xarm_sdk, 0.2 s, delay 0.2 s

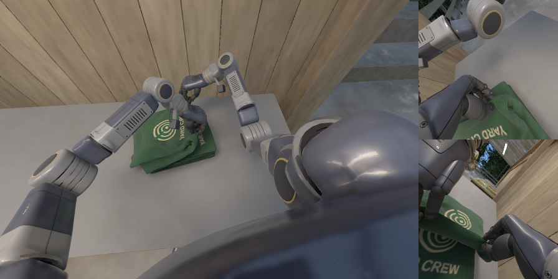R 612 -192 171, 14 32 -94, 35 87 35, 2, tips 16 35 124, 22 51 126, 1 51 126, -13 48 122, -28 49 109. L 439 -154 164, 3 12 -99, 23 96 13, 2, tips 15 -37 124, 25 -54 125, 3 -56 125, -12 -51 122, -28 -51 109. Base. Head -28 58. Camera 96 -34 688, 46 -25 -85, -47 -88 0
right.set_servo_cartesian([612.0, -192.2, 170.7, 159.3, 0.4, 157.8])
right.set_gripper_position(14)
right.move_thumb(15.6, 34.8, 124.4)
right.move_index(21.7, 51.5, 126.0)
right.move_middle(1.4, 51.1, 126.2)
right.move_ring(-12.9, 48.1, 121.9)
right.move_little(-27.6, 49.1, 109.4)
left.set_servo_cartesian([439.3, -154.1, 164.3, 172.6, 0.0, 166.6])
left.set_gripper_position(20)
left.move_thumb(14.6, -37.4, 124.1)
left.move_index(25.4, -53.8, 125.0)
left.move_middle(3.3, -55.7, 125.4)
left.move_ring(-12.5, -50.9, 122.0)
left.move_little(-27.9, -51.2, 109.2)
base.move(0.0, 0.0, 0.0)
head.move(-28.0, 58.1)

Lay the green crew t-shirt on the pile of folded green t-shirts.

right.set_servo_cartesian([607.2, -215.7, 135.9, 156.9, 0.5, 157.9])
right.set_gripper_position(0)
right.move_thumb(19.8, 73.4, 104.5)
right.move_index(17.6, 26.8, 113.8)
right.move_middle(4.8, 39.6, 119.2)
right.move_ring(-12.5, 46.9, 121.7)
right.move_little(-27.6, 49.9, 109.4)
left.set_servo_cartesian([434.2, -176.6, 132.1, 170.3, 0.0, 166.6])
left.set_gripper_position(0)
left.move_thumb(20.0, -73.8, 104.8)
left.move_index(19.3, -35.8, 116.0)
left.move_middle(4.8, -45.2, 119.8)
left.move_ring(-12.5, -49.3, 121.1)
left.move_little(-27.9, -51.2, 109.3)
base.move(0.0, -0.1, 0.0)
head.move(-27.9, 58.1)
